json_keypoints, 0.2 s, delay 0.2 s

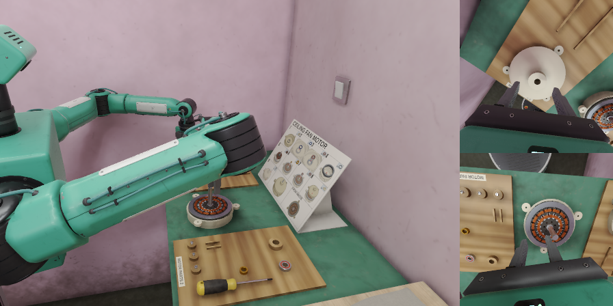R 571 34 142, 0 1 -100, 0 100 1, 38. L 603 373 113, -1 0 -100, 26 -97 0, 70. Base. Camera 207 -744 651, 43 80 -41, 88 -47 2
{"right": {"points": [570.8, 33.2, 262.0, 570.5, 5.4, 141.8, 570.8, 63.0, 142.2]}, "left": {"points": [604.2, 373.5, 232.8, 614.4, 329.8, 112.7, 591.4, 416.7, 112.8]}, "base": [0.0, 0.0, 0.000]}

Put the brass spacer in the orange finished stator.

{"right": {"points": [561.3, -68.1, 247.4, 560.5, -96.3, 127.2, 560.8, -38.7, 127.5]}, "left": {"points": [604.2, 373.0, 233.1, 614.4, 329.3, 113.1, 591.4, 416.3, 113.2]}}
